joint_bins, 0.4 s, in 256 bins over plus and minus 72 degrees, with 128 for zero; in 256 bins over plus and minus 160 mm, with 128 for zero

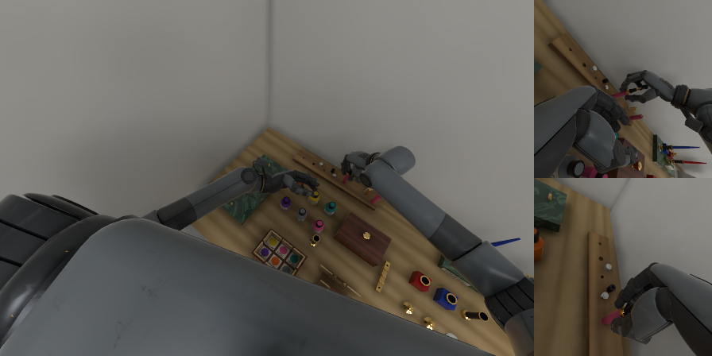R joints 30 41 -53 92 40 -48 14, 584 -127 74, -5 -7 -100, 80 60 -8, 14, tips 17 32 124, 25 62 125, 6 62 124, -13 41 63. L joints -3 31 -32 108 88 -34 45, 440 -10 143, -17 -99 1, -86 15 49, 33, tips 17 -22 123, 26 -72 124, 6 -72 124, -13 -40 66. Torso joints 791. Base. Head 20 60. Camera 113 23 728, 47 17 -87, 34 -94 0

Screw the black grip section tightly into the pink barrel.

128 128 128 128 128 128 128 11 128 132 128 127 123 128 128 124 128 128 128 129 128 128 128 128 128 128 128 84 128 128 129 128 128 129 128 128 128 128 128 128 128 128 128 128 128 128
